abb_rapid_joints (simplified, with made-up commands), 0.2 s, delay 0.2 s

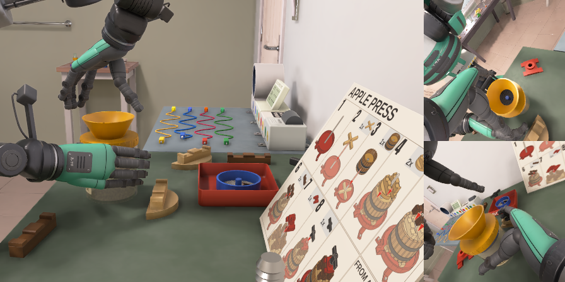R joints 13 41 -39 127 -156 27 -92, 425 28 86, 7 93 -35, 100 -7 -1, 96, tips 15 -26 115, 21 121 114, 4 117 119, -12 116 116, -28 113 96. L joints 115 14 -106 82 128 -111 -141, 417 51 178, 3 2 -100, 88 -47 2, 96, tips 15 30 113, 21 -115 120, 4 -116 119, -13 -114 117, -28 -112 97. Torso joints 238. Base. Camera 607 -770 355, 1 96 -28, 100 -1 2
T_ROB_R: MoveAbsJ [12.9,41.1,-39.1,127.2,-155.5,27.4,-91.6], v10, fine, tool0;
T_ROB_R: g_MoveTo 96.0;
T_ROB_R: Set_thumb [15.0,-25.8,115.2];
T_ROB_R: Set_index [21.1,120.6,113.8];
T_ROB_R: Set_middle [4.3,116.5,118.9];
T_ROB_R: Set_ring [-12.4,116.3,115.6];
T_ROB_R: Set_little [-27.9,113.2,95.8];
T_ROB_L: MoveAbsJ [114.8,14.4,-105.7,82.2,128.5,-111.4,-141.0], v10, fine, tool0;
T_ROB_L: g_MoveTo 96.0;
T_ROB_L: Set_thumb [15.2,29.6,112.8];
T_ROB_L: Set_index [20.8,-114.7,120.2];
T_ROB_L: Set_middle [4.3,-116.4,119.2];
T_ROB_L: Set_ring [-12.5,-113.5,117.2];
T_ROB_L: Set_little [-27.8,-111.6,97.1];
Set_torso [237.6];
Set_base [0.0,0.0,0.0];

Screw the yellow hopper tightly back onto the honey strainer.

T_ROB_R: MoveAbsJ [9.2,49.8,-31.4,132.3,-145.2,25.8,-94.6], v200, fine, tool0;
T_ROB_R: Set_thumb [15.1,-24.1,116.8];
T_ROB_R: Set_index [21.1,117.6,116.7];
T_ROB_R: Set_middle [4.3,117.2,118.5];
T_ROB_R: Set_ring [-12.3,117.5,115.1];
T_ROB_R: Set_little [-28.1,114.9,94.6];
T_ROB_L: MoveAbsJ [121.1,13.5,-106.3,80.0,134.0,-114.8,-142.1], v150, fine, tool0;
T_ROB_L: Set_thumb [15.9,23.9,116.0];
T_ROB_L: Set_index [21.0,-117.5,117.4];
T_ROB_L: Set_middle [4.4,-117.5,118.5];
T_ROB_L: Set_ring [-12.5,-117.8,115.0];
T_ROB_L: Set_little [-28.2,-114.3,94.8];
Set_base [0.0,-0.1,0.0];
